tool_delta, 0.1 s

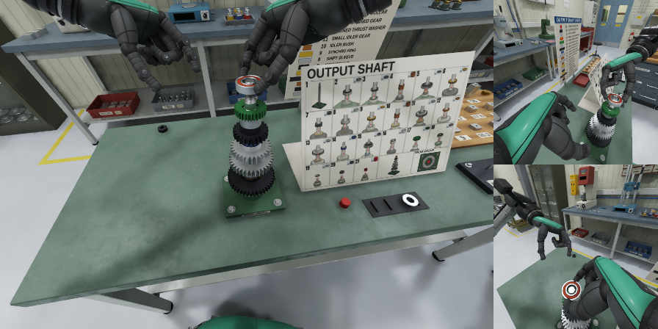R 5 126 286, -55 78 -30, -48 0 88, 23, tips 17 20 124, 15 70 125, 6 45 63, -10 43 56, -22 42 51. L -123 131 323, 50 79 -37, -59 -1 -81, 47, tips 15 -4 124, 15 -89 125, 7 -44 75, -10 -40 66, -22 -39 59. Base. Camera 432, -2 75 66, 100 3 0

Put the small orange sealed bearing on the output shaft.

R488499514500500500485t502519496i502482495m500500500r500500500l500500500 L500500500500500500499t500500500i500500500m500500500r500500500l500500500 B500500500
